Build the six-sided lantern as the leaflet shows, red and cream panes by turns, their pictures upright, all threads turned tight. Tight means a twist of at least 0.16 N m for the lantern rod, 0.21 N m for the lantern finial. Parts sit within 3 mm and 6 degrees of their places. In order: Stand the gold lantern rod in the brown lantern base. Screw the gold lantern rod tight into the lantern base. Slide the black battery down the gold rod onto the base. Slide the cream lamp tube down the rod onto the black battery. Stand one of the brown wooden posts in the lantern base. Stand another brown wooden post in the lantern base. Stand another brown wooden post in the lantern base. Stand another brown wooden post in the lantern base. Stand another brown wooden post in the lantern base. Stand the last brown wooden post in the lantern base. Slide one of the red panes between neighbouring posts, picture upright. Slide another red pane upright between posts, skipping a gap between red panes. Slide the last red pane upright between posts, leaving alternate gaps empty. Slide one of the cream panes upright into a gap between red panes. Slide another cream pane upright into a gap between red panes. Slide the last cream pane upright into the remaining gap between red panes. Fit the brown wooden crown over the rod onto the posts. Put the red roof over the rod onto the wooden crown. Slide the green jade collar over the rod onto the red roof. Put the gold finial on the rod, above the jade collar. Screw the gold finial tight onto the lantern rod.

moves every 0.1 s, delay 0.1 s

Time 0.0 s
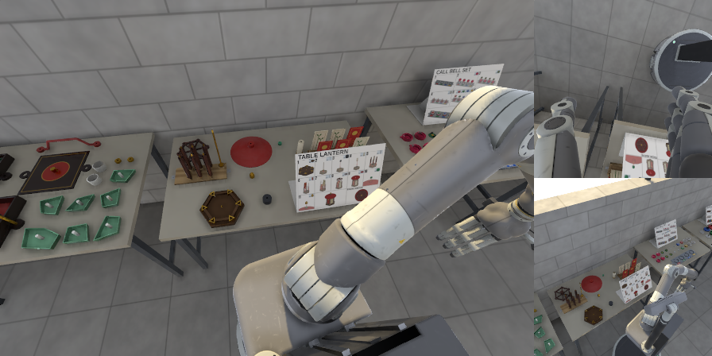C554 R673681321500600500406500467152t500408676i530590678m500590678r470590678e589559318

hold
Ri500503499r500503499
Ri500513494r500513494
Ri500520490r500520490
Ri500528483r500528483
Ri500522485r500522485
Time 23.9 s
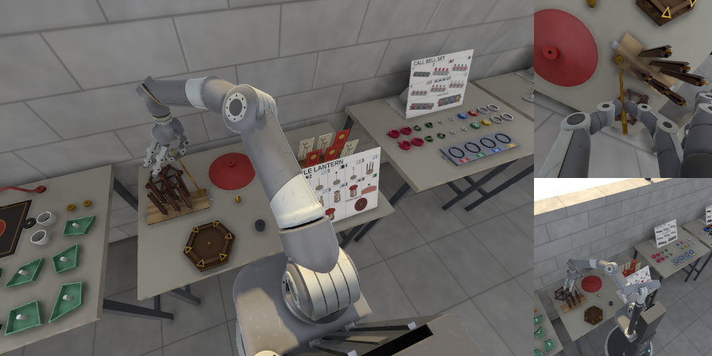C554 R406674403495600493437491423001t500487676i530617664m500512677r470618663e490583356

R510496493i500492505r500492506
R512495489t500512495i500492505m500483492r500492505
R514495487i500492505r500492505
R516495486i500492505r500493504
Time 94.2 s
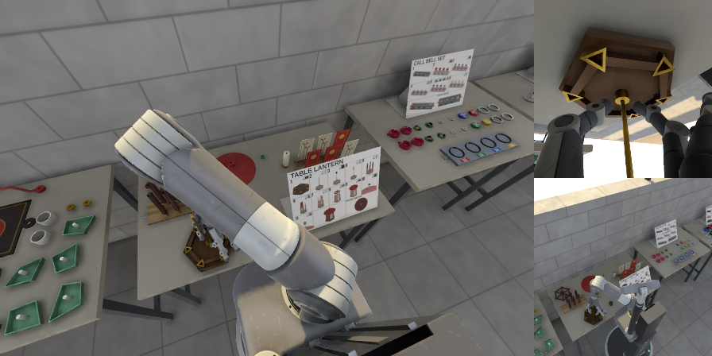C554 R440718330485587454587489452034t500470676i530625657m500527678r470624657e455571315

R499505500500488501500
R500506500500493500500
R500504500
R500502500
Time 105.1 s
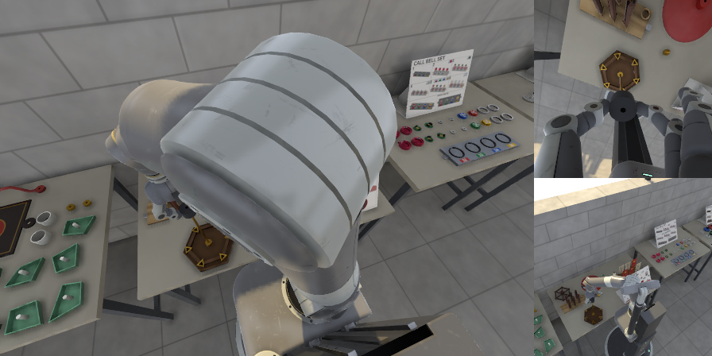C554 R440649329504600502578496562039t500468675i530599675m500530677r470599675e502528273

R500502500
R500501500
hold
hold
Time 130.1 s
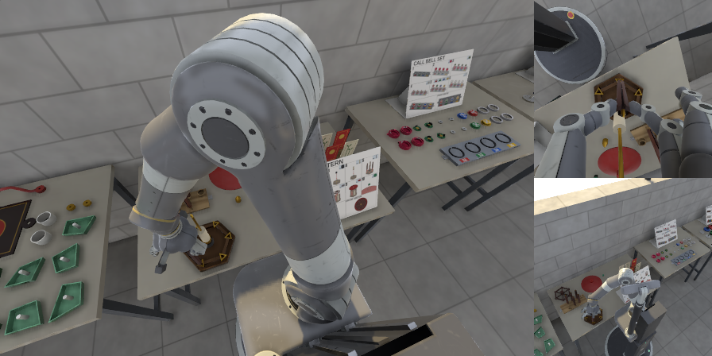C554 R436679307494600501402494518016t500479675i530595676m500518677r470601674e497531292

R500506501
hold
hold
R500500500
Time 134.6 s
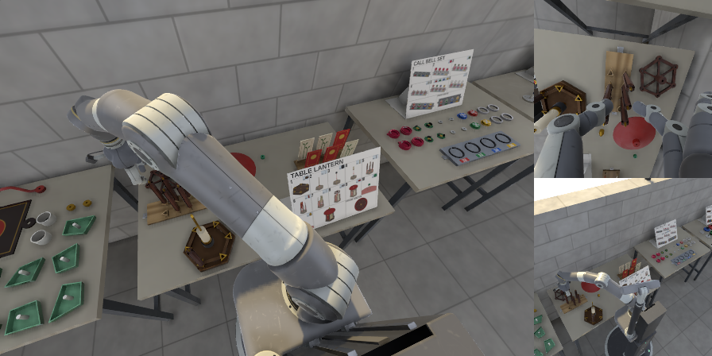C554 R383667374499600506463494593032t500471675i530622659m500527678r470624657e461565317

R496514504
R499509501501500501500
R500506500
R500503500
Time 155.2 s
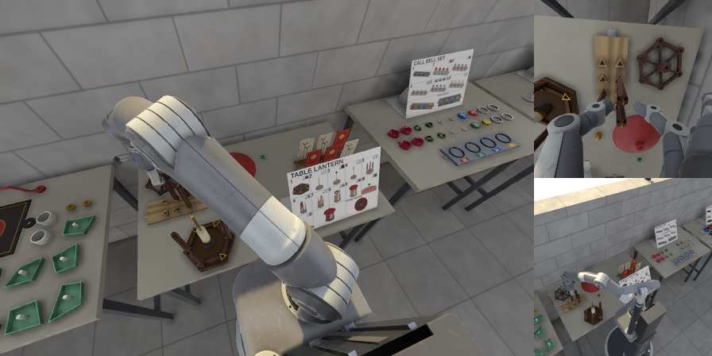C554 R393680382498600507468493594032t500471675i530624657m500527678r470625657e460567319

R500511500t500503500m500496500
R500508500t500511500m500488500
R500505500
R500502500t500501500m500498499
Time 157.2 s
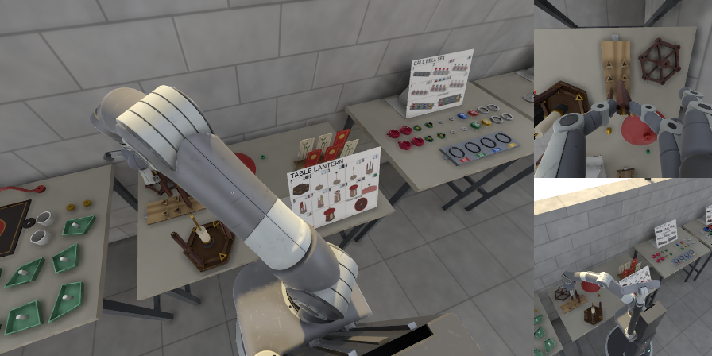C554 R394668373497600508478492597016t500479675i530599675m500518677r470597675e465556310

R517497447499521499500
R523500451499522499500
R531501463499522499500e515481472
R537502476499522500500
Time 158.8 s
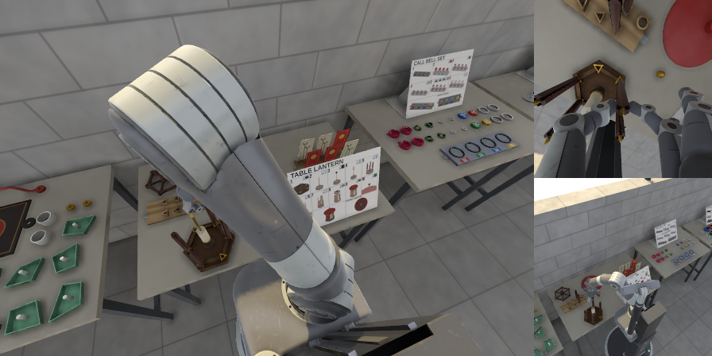C554 R444678349504600505565493576016t500479675i530599675m500518677r470594676e483537292

R500500500
hold
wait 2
R501505500
R501510500
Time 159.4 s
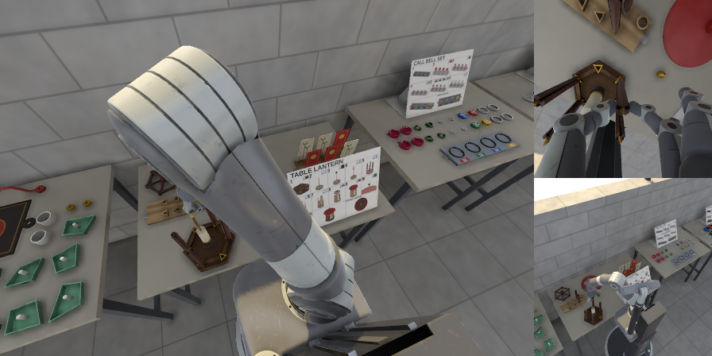C554 R444678349504600505565493576016t500479675i530599675m500518677r470594676e482537292

R500510500
R500506500500500501500
hold
hold
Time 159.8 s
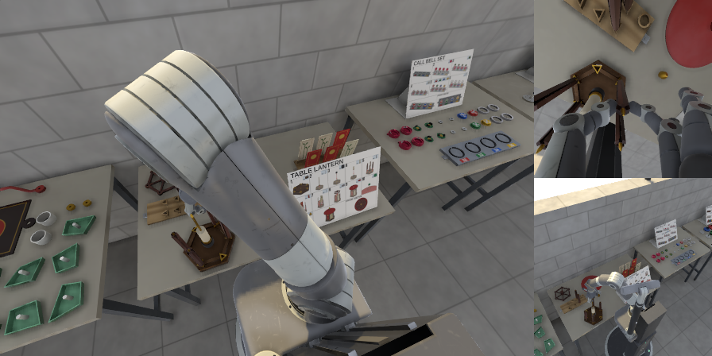C554 R444682349504600505565494576016t500479675i530599675m500518677r470594676e480539294

hold
hold
R500503500
R500506500
R500506500
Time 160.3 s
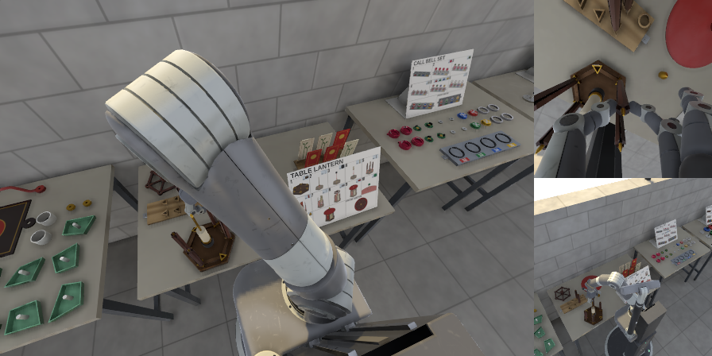C554 R444683349504600505565494576016t500479675i530599675m500518677r470594676e480539294

R500504500t500512495m500483493
Rt500504499m500494498
Rt500499500m500501500
Rt500497500m500502500
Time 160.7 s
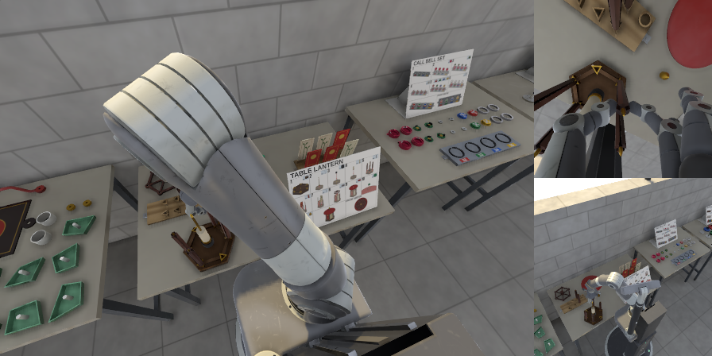C554 R444684349503600505565494576017t500479675i530599675m500519677r470594676e479540295

Rt500496500m500502500
Rt500496500m500503500
Ri500502499m500503500r500502499
R500499500i500511493m500503500r500513494
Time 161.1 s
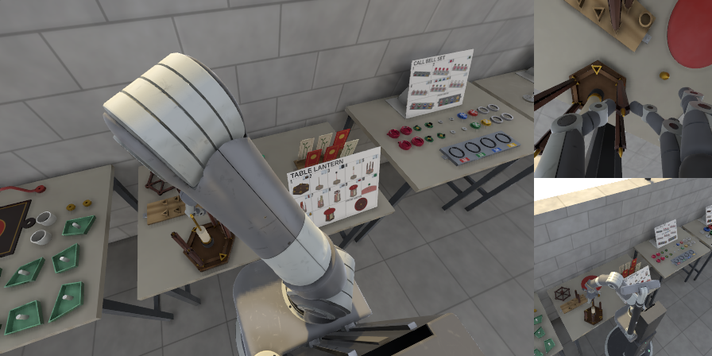C554 R444685349504600505565494576023t500475675i530599675m500521678r470594676e479540295

Rt500498500i500514491m500503500r500520489
Ri500515490
Ri500515489r500515489
Ri500512491r500512492
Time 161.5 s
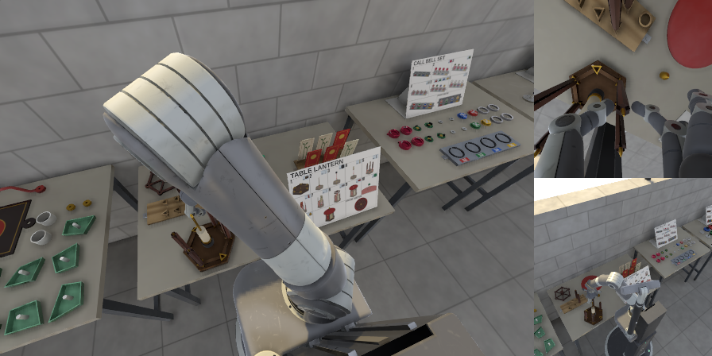C554 R444684349504600505565494576029t500473675i530612667m500525678r470611667e479540295

R500497500
R500489500i500504497r500506496
R499480500t500499500m500502500r500503498
R495473503
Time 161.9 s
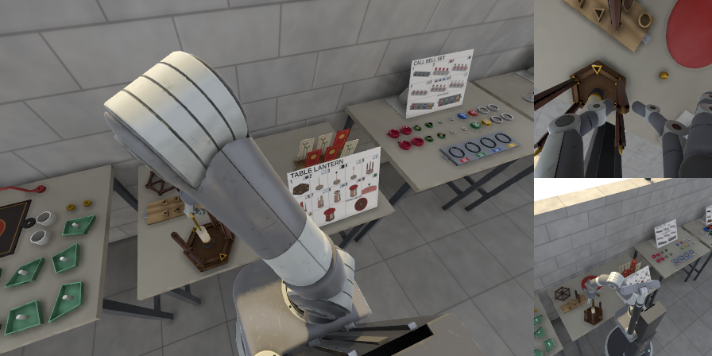C554 R444682349504600505565494576030t500472675i530623658m500526678r470623658e481539294

R489469508
R479471515
R469477522
R462485527500501499500
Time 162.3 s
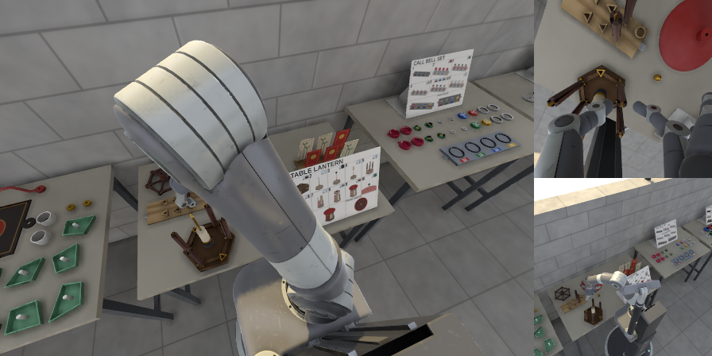C554 R438669353503600505565494576032t500471675i530624657m500527678r470624657e484536292

R458491529
R457498530
R460504528
R469511522
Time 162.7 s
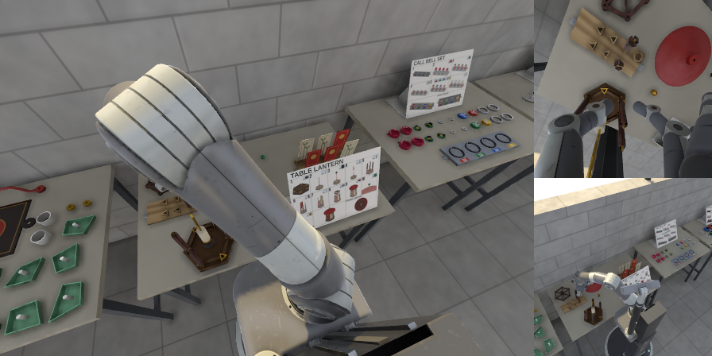C554 R421665365505600505566493575033t500471675i530624657m500527678r470624657e473545298

R480516514
R490516508
R496514503
R499510501
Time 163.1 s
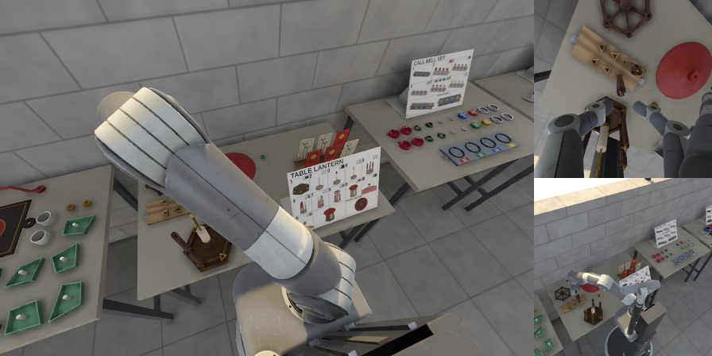C554 R410671372505600505566493575033t500471675i530624657m500527678r470624657e464554304

R500506500
R501503500
hold
hold
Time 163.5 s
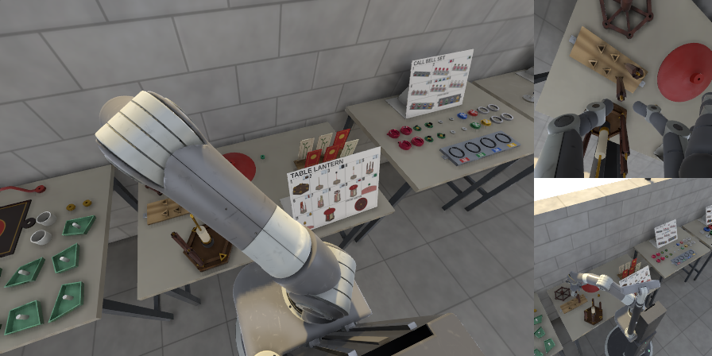C554 R410674373504600505566493575033t500471675i530624657m500527678r470624657e463555304

hold
R500509499
R500517500
R500522500
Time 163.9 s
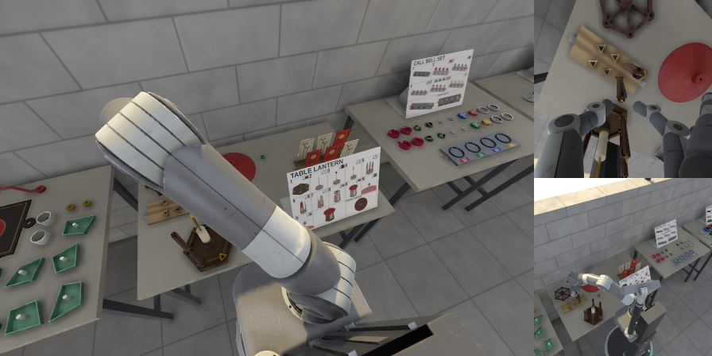C554 R410677372504600505566494575033t500471675i530624657m500527678r470624657e462556305

R501522500
R501517500
R501512501t500503500m500497500
R500507501t500511500m500489500
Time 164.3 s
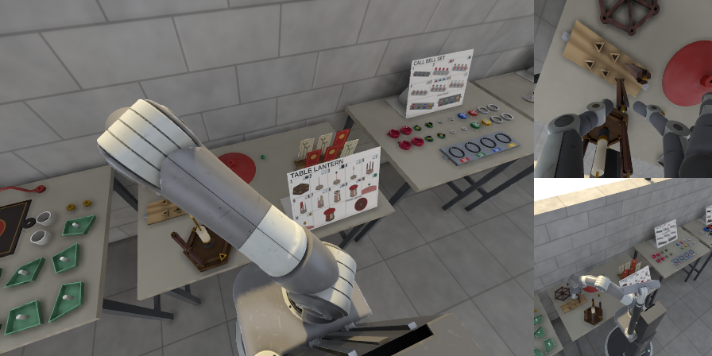C554 R410685372504600505566493575032t500471675i530624657m500527678r470624657e460559306

R500505500
Rt500501500m500499500
Rt500503498i500498502m500493497r500498501
Rt500509496i500493506m500483493r500495504
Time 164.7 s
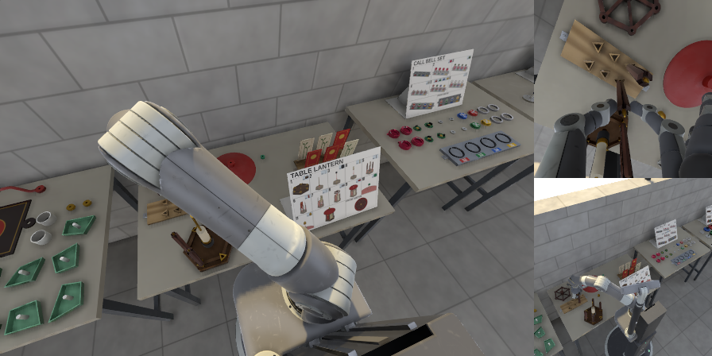C554 R410687373504600505566493575020t500478676i530624657m500521678r470624657e459561307

Rt500516494m500475489r500493506
Ri500492506m500477490r500492506
Rt500516494i500492506r500492506
Ri500492506m500477490r500492506
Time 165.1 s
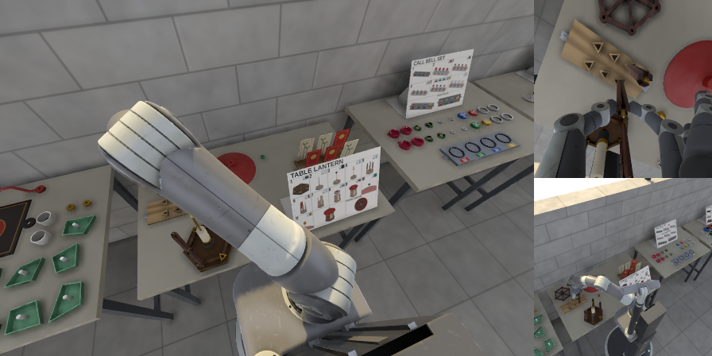C554 R410687373504600505566493575016t500479675i530616664m500518677r470616664e459561307

Ri500492505r500492505
R500497500i500492505r500492505
R500488500i500492505r500492505
R500476500i500492505r500492505
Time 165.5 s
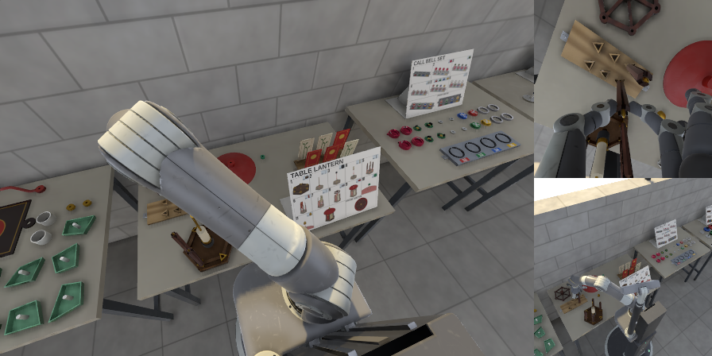C554 R410686372504600505566493575016t500479675i530606670m500518677r470607670e459560307

R501462499r500492505
R502451499
R504445499499502500500e515480487
R506444497499503499500e516480486
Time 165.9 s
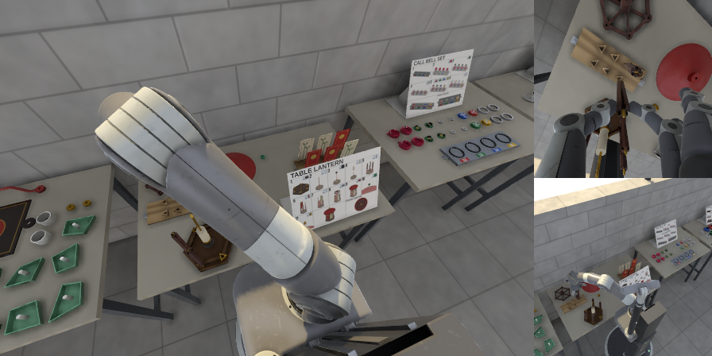C554 R411668372503600505566494575016t500479675i530600675m500518677r470598675e464553304

R509444494500504499500
R514445492500506499500
R521451488499509499500
R527459486499511499500
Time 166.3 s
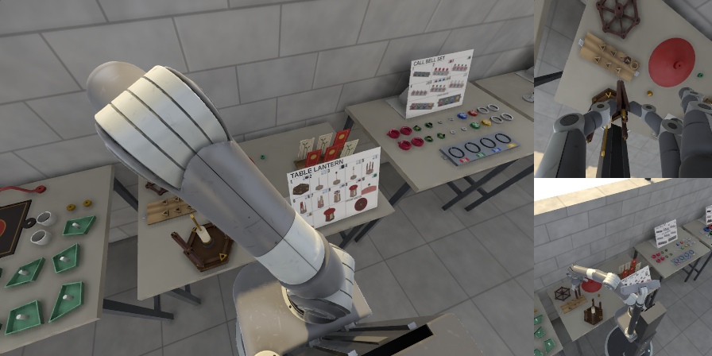C554 R416644369504600505572493569016t500479675i530600675m500518677r470598676e474544297

R533471482499513499500
R537482478499516499500
R541489472499520499500
R543491465499522499500
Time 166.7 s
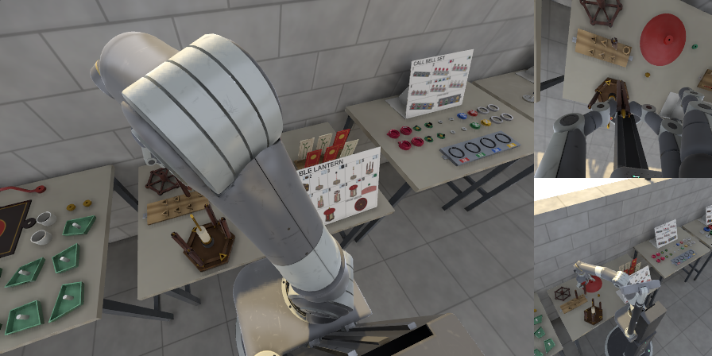C554 R431632361505600504586494551016t500479675i530600675m500518677r470598676e488534289

R540492459500522499500
R535492455500522499500
R527493452499522499500
R520495453499520499500
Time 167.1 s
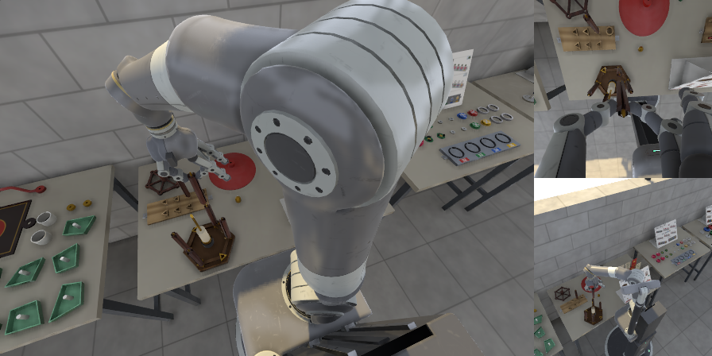C554 R447629342505600502598495520016t500479675i530600675m500518677r470598676e512526282

R515502458499517498500
R512511464499514498500
R508525469499512499500
R507538473499511500500
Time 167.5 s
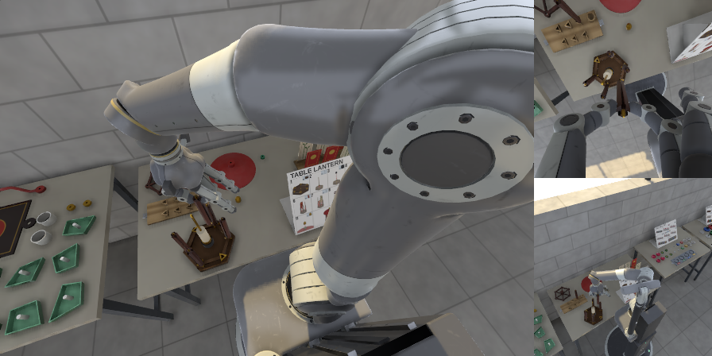C554 R453631325506600501600494495016t500479675i530600675m500518677r470598676e529524281

R506548479499508500500
R505553485499505500500
R503555490500504500500
R502555494
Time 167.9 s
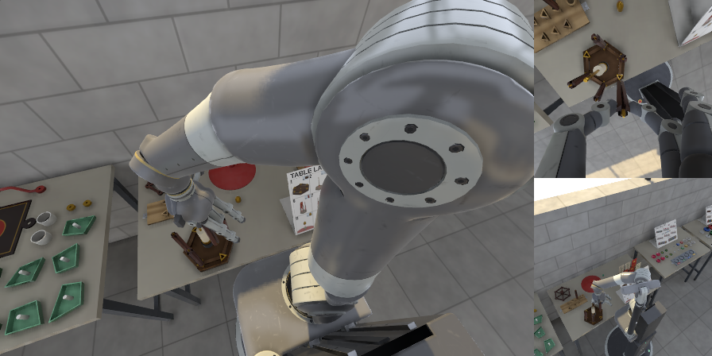C554 R456653316507600499598493483016t500479675i530600675m500518677r470598676e523524280

R501549497500501501500
R501541499e461509498
R501530499
R500519500
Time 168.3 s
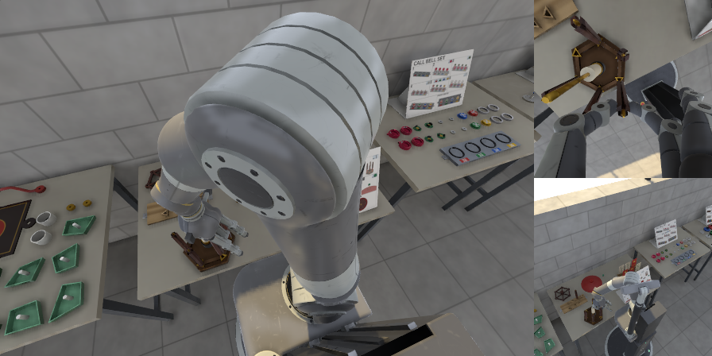C554 R456674315507600499598493482016t500479675i530600675m500518677r470598676e504527280

R501510501
R501506500500500500500
hold
hold
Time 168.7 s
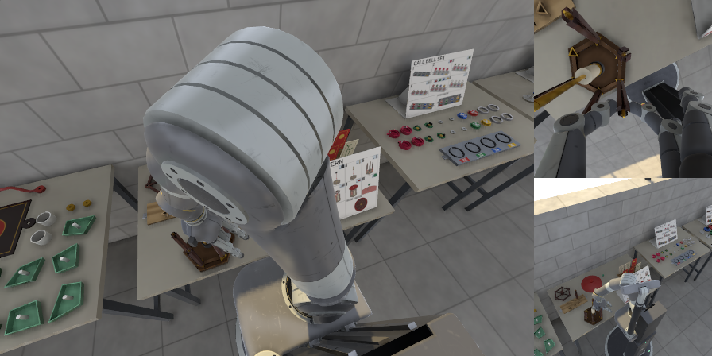C554 R456678315507600499598493482016t500479675i530600675m500518677r470598676e498529280

hold
hold
hold
R500506501
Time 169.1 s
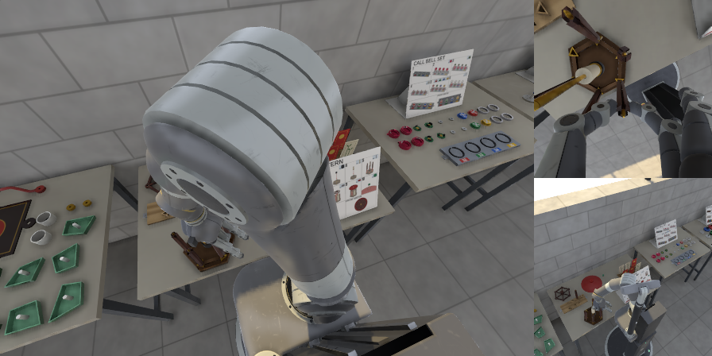C554 R456678315506600499598494482016t500479675i530600675m500518677r470598676e497529280

R500511501499500501500
R499510501
R499506500
hold
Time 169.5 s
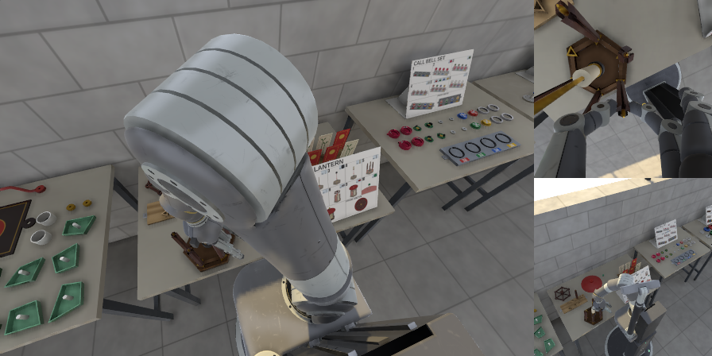C554 R456682315506600498598494482016t500479675i530600675m500518677r470598676e494530281

hold
hold
R501503500
R501506500
R500505501
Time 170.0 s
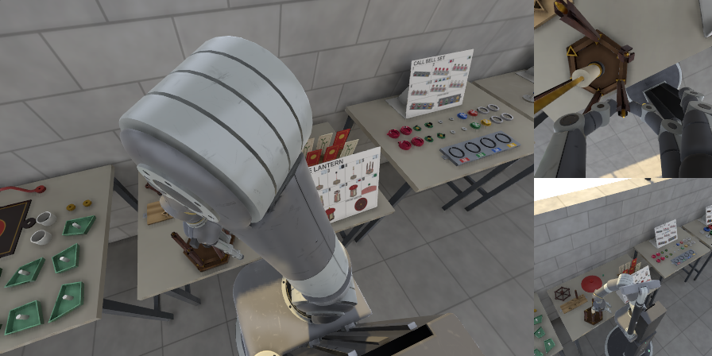C554 R456683315506600498598494482016t500479675i530600675m500518677r470598676e492531281

R500503501t500512496m500483494r500501499
R500502500t500504498m500494498r500500499
Rt500499500m500501500r500500501
Rt500498500m500502500r500500501
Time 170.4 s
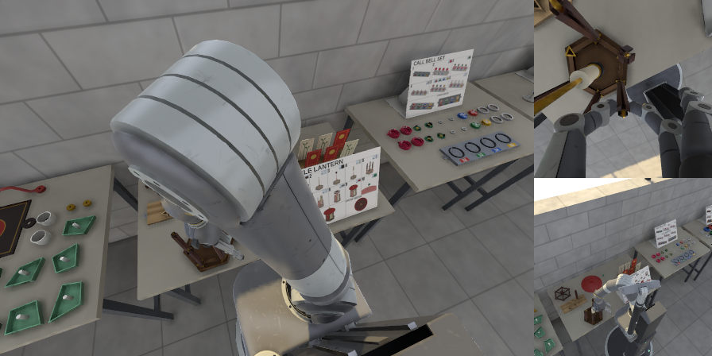C554 R456684315505600498598494482016t500479675i530600675m500519677r470598675e491532281

Rt500496500m500503500r500499501
Rt500496500
Rm500502500r500498501
Rt500498500i500510494m500502500r500512493
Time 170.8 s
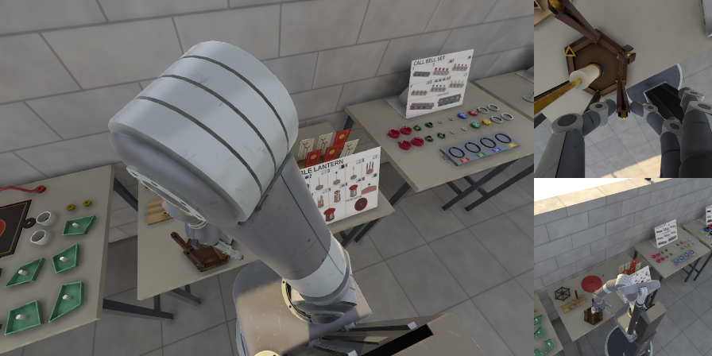C554 R456685315506600498598494482023t500476675i530600675m500522677r470593679e491532281

Rt500498501i500517489m500503501r500520488
R500499500t500498501i500518487r500526483
Ri500513491
R500499500i500510492r500514490
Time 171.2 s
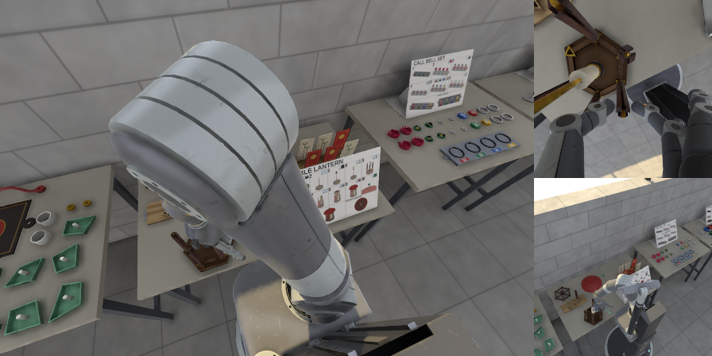C554 R456685315506600498598494482028t500473676i530614666m500525678r470606672e491532281

R500498500t500499500m500501500r500508493
R500489500i500504496r500505496
R500477501t500498500m500502500r500505496
R500463503500499500500r500506495
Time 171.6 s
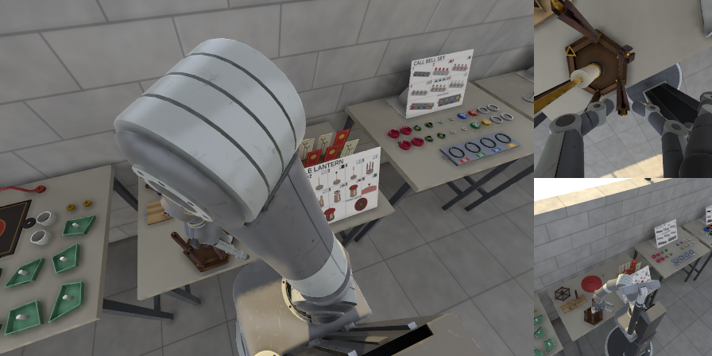C554 R456683315506600498598494482030t500472676i530623658m500526678r470616664e493531281

R499453506500496500500
R497450513500491500500r500505496
R494454520500486499500r500504496
R492465527500482498500
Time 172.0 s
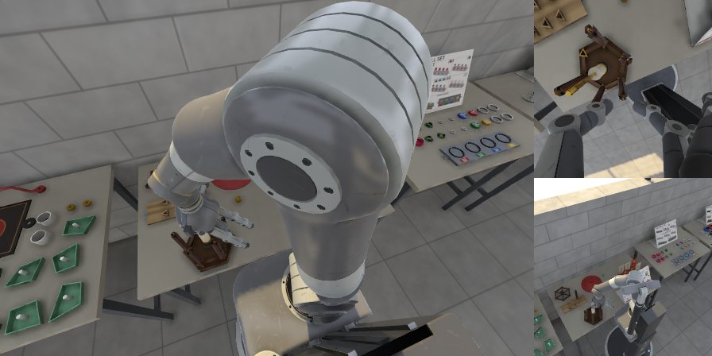C554 R455663318505600499599495489033t500471676i530624657m500527678r470621660e511526280

R490477533500478499500r500502498
R488490539500474499500
R487498543500472499500
R485504544500471500500
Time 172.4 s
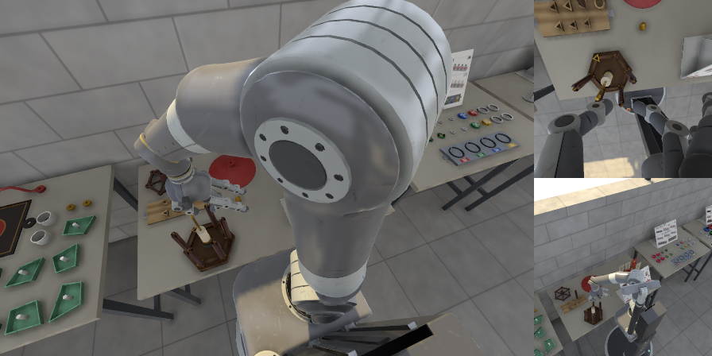C554 R451652332506600501597494522033t500471676i530624657m500527678r470625657e510526282

R484507542501470500500
R483507540501470500500
R480507538501470501500
R476507536501471501500
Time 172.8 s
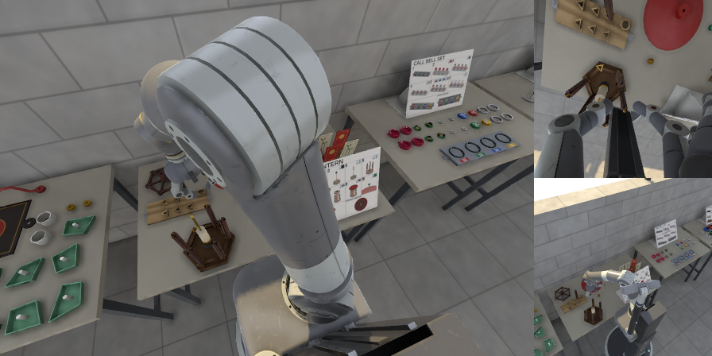C554 R444654351506600503577493564033t500471676i530624657m500527678r470625657e495531288

R473507535501471501500
R470507532501470501500
R468507530501470501500
R466507529501471501500
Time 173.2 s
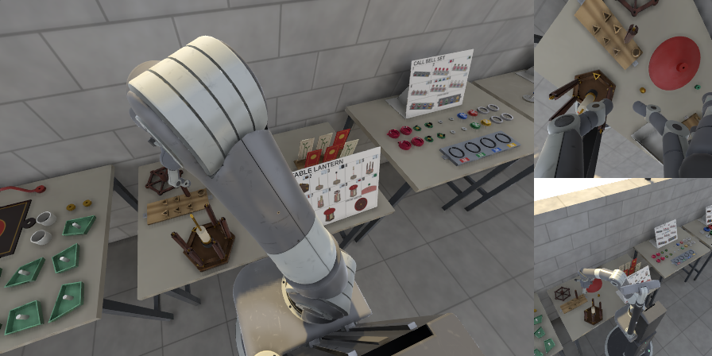C554 R432658367504600506540493591033t500471676i530624657m500527678r470625657e484538298

R464508528501471501500
R464511527501471501500
R465514525501472501500
R471519521500477501500
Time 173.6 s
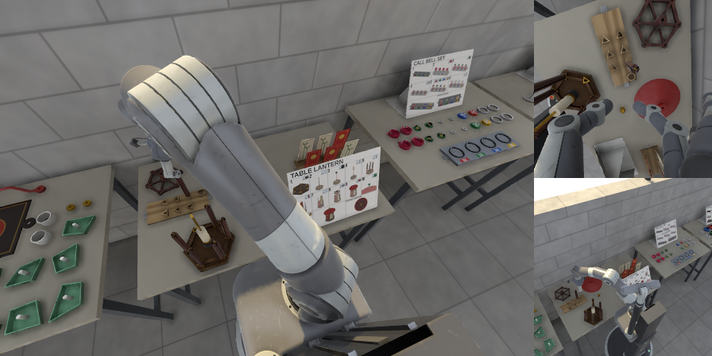C554 R416662379501600507496493600033t500471676i530624657m500527678r470625657e475547309

R478522516500483502500
R487521509501490502500
R495516503501496501500
R498510500
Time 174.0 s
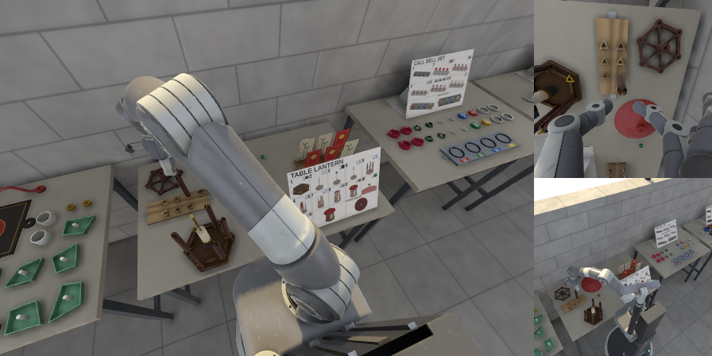C554 R406671386499600506469494595033t500471676i530624657m500527678r470625657e469557318

R499506500
hold
R500501500
R500500500
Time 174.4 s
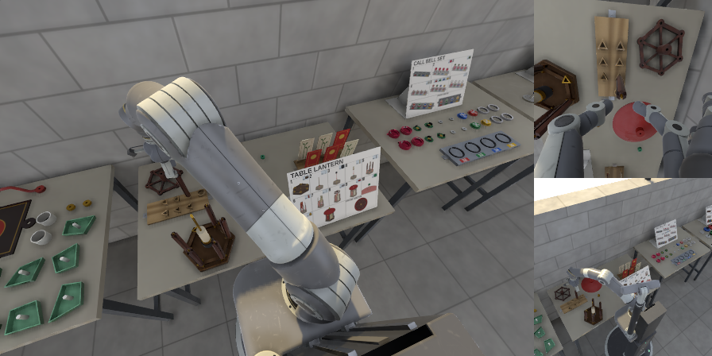C554 R406674387498600507468493594033t500471676i530624657m500527678r470625657e468559319

hold
hold
R500509500
R500518500
R500522500e493508501
